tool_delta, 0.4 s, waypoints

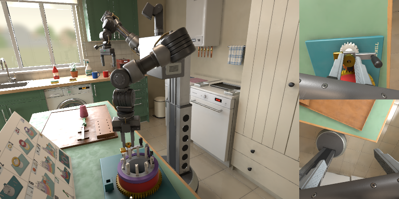R -319 135 1330, 0 100 0, -82 0 57, 110. L -107 401 639, 0 100 0, 100 0 5, 25. Base. Camera 482, -1 31 95, 100 4 0

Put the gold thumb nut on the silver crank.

R500500500 L500500500500500500515 B500500500
